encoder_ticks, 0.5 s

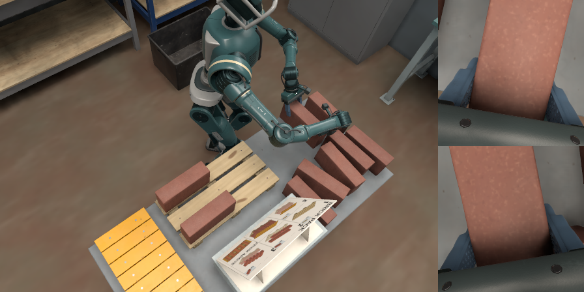R joints 67 35 -74 70 -85 93 -105, 492 -184 153, -32 28 -91, 67 74 -1, 67. L joints 53 11 -78 108 -142 86 47, 382 -86 155, 30 -28 -91, -66 -75 1, 67. Torso joints 394. Base. Camera 129 -1166 1536, -5 50 -86, 99 17 4
2809,2444,1208,2848,1085,3105,858,67,2649,2172,1155,3281,434,3027,2578,67,394,0,0,2048

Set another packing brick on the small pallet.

2876,2507,1254,2916,1136,3169,958,57,2740,2151,1240,3294,558,3094,2508,57,396,0,0,2048
